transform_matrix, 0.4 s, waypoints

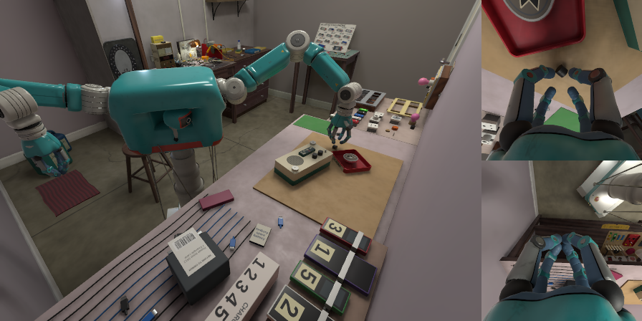R 368 -318 177, 0 1 -100, 3 100 1, 5, tips 0 -9 124, 9 0 124, 0 9 123, -9 0 123. L 220 706 60, 0 0 -100, 49 -87 0, 33, tips 0 23 123, 23 0 123, 0 -23 123, -23 0 123. Base. Camera 984 138 598, -79 13 -60, 18 98 -2
right matrix: -1.000 0.027 0.001 0.368 0.027 1.000 0.005 -0.318 -0.001 0.005 -1.000 0.177; gripper: 0.005; thumb: 0.000 -0.009 0.124; index: 0.009 0.000 0.124; middle: 0.000 0.009 0.123; ring: -0.009 0.000 0.123
left matrix: 0.869 0.495 -0.003 0.220 0.495 -0.869 -0.001 0.706 -0.003 -0.001 -1.000 0.060; gripper: 0.033; thumb: 0.000 0.023 0.123; index: 0.023 0.000 0.123; middle: 0.000 -0.023 0.123; ring: -0.023 0.000 0.123
base: 0.000 0.000 0.000

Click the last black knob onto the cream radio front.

right matrix: -1.000 0.027 0.001 0.369 0.027 1.000 0.005 -0.318 0.000 0.005 -1.000 0.177; gripper: 0.004; thumb: 0.000 -0.009 0.123; index: 0.010 0.000 0.123
left matrix: 0.862 0.507 0.004 0.219 0.507 -0.862 -0.006 0.707 0.000 0.007 -1.000 0.022; middle: 0.000 -0.024 0.122; ring: -0.022 0.000 0.122
